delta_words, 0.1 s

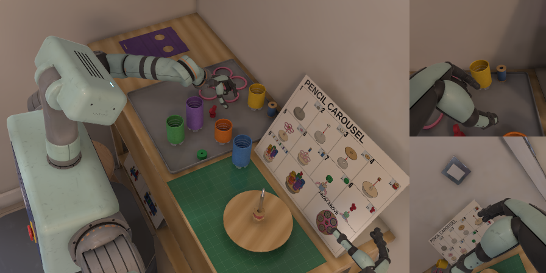R 290 749 414, -22 7 97, 91 37 18, 81, tips 13 -10 103, 18 89 104, 3 90 105. L 89 995 1024, 46 85 -27, -51 0 -86, 32, tips 13 -9 105, 13 -70 105, 6 -37 62. Base. Camera 1116, 1 75 66, 100 -1 0

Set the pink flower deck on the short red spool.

L left 13 down 10 away 51 ccw 8t500500500i500499500m500499500
